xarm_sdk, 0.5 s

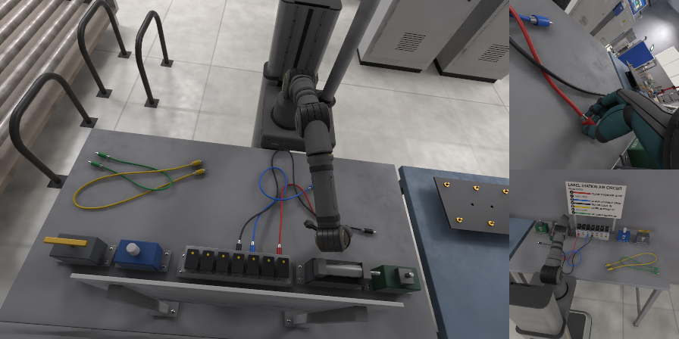R 540 166 14, 10 8 -99, -60 80 0, 10, tips 12 29 104, 21 51 106, 5 52 105. Base. Camera 804 -171 825, -52 6 -85, -7 99 11
arm.set_servo_cartesian([540.5, 166.2, 13.6, 179.8, 7.4, -143.0])
arm.set_gripper_position(108)
arm.move_thumb(12.3, 28.6, 104.3)
arm.move_index(20.7, 51.1, 105.6)
arm.move_middle(4.9, 51.7, 105.1)
base.move(0.0, 0.0, 0.0)

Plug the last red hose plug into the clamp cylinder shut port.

arm.set_servo_cartesian([538.9, 158.0, 55.1, 179.9, 7.3, -146.8])
arm.set_gripper_position(0)
arm.move_thumb(14.5, 49.2, 95.8)
arm.move_index(18.1, 41.5, 102.4)
arm.move_middle(4.5, 41.8, 100.6)
base.move(0.1, 0.0, 0.0)
